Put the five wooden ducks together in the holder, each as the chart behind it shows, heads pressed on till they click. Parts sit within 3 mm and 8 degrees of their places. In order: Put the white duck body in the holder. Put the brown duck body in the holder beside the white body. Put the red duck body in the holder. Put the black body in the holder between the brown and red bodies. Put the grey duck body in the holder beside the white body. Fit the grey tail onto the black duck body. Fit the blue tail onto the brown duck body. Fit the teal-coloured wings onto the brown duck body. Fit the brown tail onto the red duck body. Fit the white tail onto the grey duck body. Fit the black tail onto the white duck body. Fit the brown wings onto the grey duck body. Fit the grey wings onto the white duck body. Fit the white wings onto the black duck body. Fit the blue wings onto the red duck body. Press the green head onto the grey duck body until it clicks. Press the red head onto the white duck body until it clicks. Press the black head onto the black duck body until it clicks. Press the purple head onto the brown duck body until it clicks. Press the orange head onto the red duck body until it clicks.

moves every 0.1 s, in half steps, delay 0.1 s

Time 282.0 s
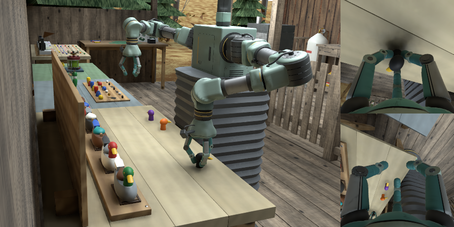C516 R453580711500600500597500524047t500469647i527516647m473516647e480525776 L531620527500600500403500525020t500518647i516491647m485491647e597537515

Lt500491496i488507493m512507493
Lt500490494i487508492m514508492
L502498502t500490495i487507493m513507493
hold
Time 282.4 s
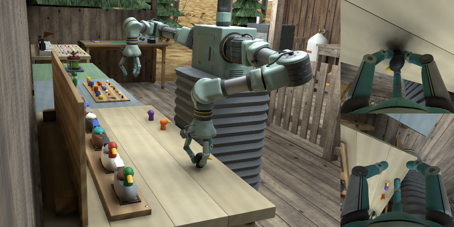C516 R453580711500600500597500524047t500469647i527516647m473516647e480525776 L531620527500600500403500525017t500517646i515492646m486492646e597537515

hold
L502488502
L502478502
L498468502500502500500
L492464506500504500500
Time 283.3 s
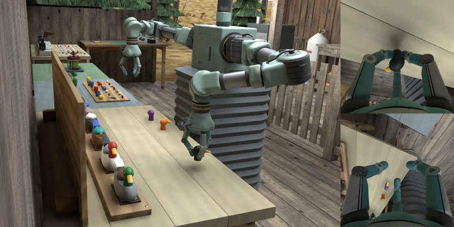C516 R454580711500600500597500524047t500469647i527516647m473516647e480525776 L529613529500600500404500529017t500517646i515492646m486492646e595536515

L379462578500544500500
L369466586500548500500
L362468590500550500500
L360470594500552500500
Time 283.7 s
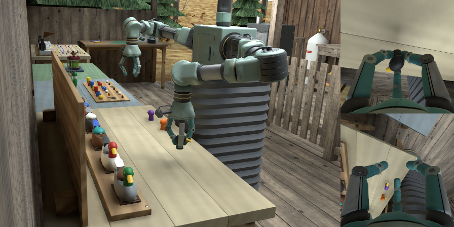C516 R453580711500600500597500524047t500469647i527516647m473516647e479525776 L514608538500600500411500546017t500517646i515492646m486492646e575534513

L358470594500552500500
L358470594500554500500
L358470594502554502500
L358470594502554502500
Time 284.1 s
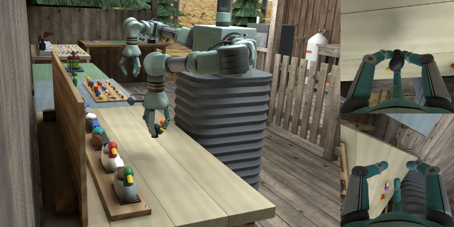C516 R453580711500600500597500524047t500469647i527516647m473516647e480525776 L492604553501600500428500569017t500517646i514492646m486492646e547532517

L358470594502552502500
L358470594500552502500
L358470594500552502500
L360470592500552502500
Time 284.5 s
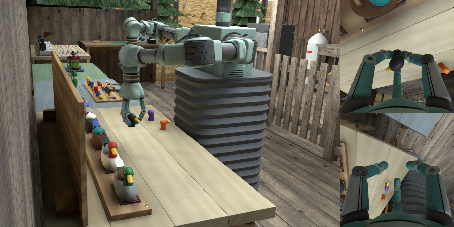C516 R453580711500600500597500524047t500469647i527516647m473516647e480525777 L466599569501600501454500589017t500517646i514492646m486492646e523529530

L360472590500552502500
L364476588502552500500
L377484582502548502500
L393492570502542502500
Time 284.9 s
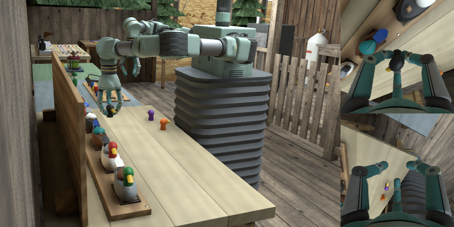C516 R453580711500600500597500524047t500469647i527516647m473516647e480525777 L443595584501600501481500598017t500517646i514492646m486492646e504525549

L421504553500532502500
L447512533500522502500
L472520518
L488524508
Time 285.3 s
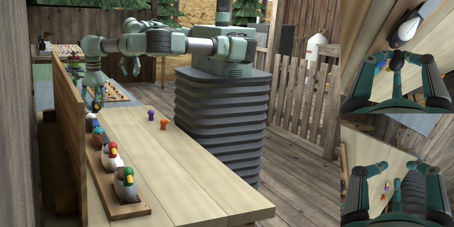C516 R453580712500600500597500524047t500469647i527516647m473516647e480525777 L428595594502600501501499600017t500517646i514492646m486492646e493527567

L496518502500502502500
L500510502
hold
hold
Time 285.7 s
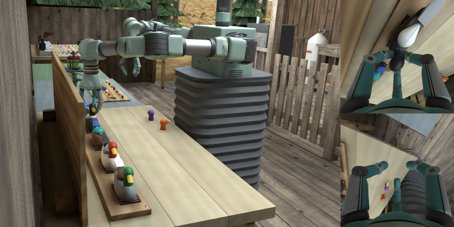C516 R453580711500600500597500524047t500469647i527516647m473516647e480525776 L426598595501600501503499600017t500517646i514492646m486492646e491529570

hold
hold
hold
L506498498
L508498496
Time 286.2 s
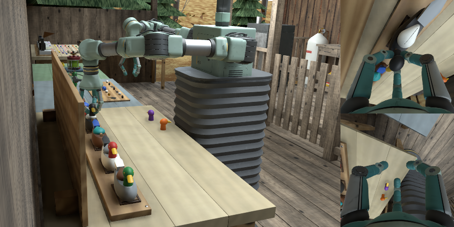C516 R453580711500600500597500524047t500469647i527516647m473516647e480525777 L426598595501600501503499600017t500517646i514492646m486492646e491529570

hold
hold
hold
hold
L502504498500502502500t500487494i483508491m516511491
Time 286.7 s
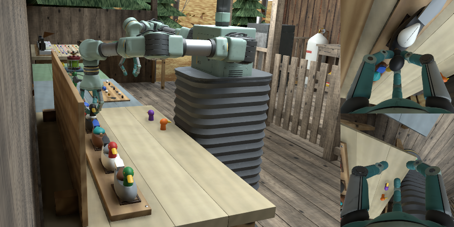C516 R453580711500600500597500524047t500469647i527516647m473516647e480525777 L426599595501600501503499600017t500517646i514492646m486492646e492529569

L502510496500504502500t500477487i471515479m527517479
L502516496t500469478i463521466m537522465
L504516496t500469478i463521466m537522465
L504514498
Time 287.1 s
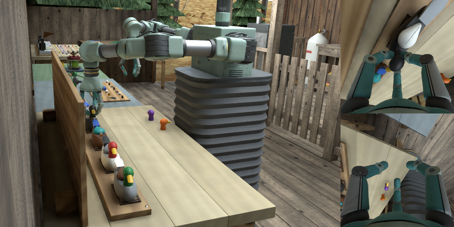C516 R453580711500600500597500524047t500469647i527516647m473516647e480525777 L426600595500600501505499600015t500516645i513492645m487492645e492530569

L504512498
L504512500t500471480
L504510500
hold
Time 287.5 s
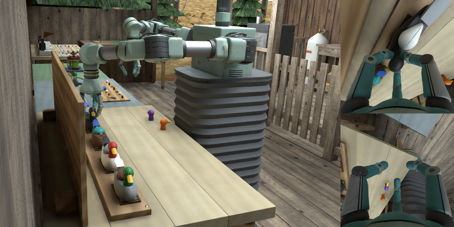C516 R453580711500600500597500524047t500469647i527516647m473516647e480525777 L426602595500600501505499600015t500515644i513491645m487492645e492531569

hold
L504506498
hold
hold
L504512498
